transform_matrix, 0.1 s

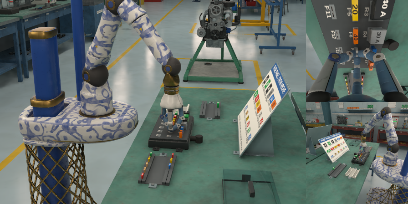R 407 -121 59, 1 0 -100, 87 -50 1, 2, tips 0 -9 145, 8 4 144, -7 4 144. Base. Camera 630 -1707 705, -18 93 -32, 98 18 -1
matrix: 0.495 0.869 0.010 0.407 0.869 -0.495 0.003 -0.121 0.008 0.007 -1.000 0.059; gripper: 0.002; thumb: 0.000 -0.009 0.145; index: 0.008 0.004 0.144; middle: -0.007 0.004 0.144
base: 0.000 0.000 0.000

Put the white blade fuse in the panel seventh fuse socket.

matrix: 0.496 0.868 0.008 0.405 0.868 -0.496 0.003 -0.120 0.007 0.006 -1.000 0.048; gripper: 0.013; thumb: 0.000 0.012 0.131; index: -0.016 -0.011 0.125; middle: 0.016 -0.009 0.126
